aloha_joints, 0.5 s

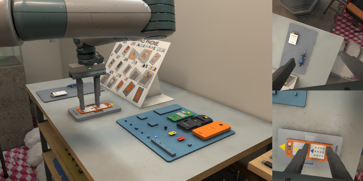R joints 92 49 -106 127 -98 77 16, 478 -226 42, 0 0 -100, -89 46 0, 52. L joints 110 34 -98 97 107 -91 62, 612 167 259, 0 0 -100, 0 100 0, 128. Torso joints 714. Base. Camera -183 -811 402, 82 47 -33, 50 -87 0
[1.918, 0.590, -1.706, 1.695, 1.860, -1.595, 1.090, 1.00, 1.606, 0.849, -1.856, 2.212, -1.718, 1.350, 0.286, 0.40, 0.714, 0.000, 0.000, 0.000]

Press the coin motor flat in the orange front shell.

[1.917, 0.590, -1.706, 1.695, 1.860, -1.595, 1.090, 1.00, 1.586, 0.847, -1.863, 2.214, -1.739, 1.341, 0.294, 0.40, 0.714, 0.000, 0.000, 0.000]
